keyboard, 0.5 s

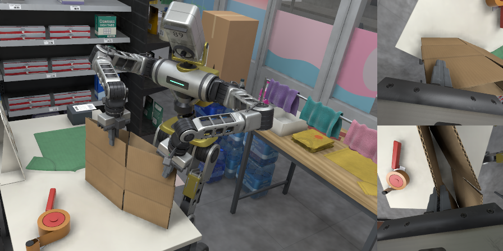R -202 673 1104, -2 100 3, 68 0 73, 3. L 5 701 975, -22 96 20, -80 -29 52, 0. Base. Camera 956, 5 46 89, 99 -12 0

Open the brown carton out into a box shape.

L> d15 f1 w87 i3 j3
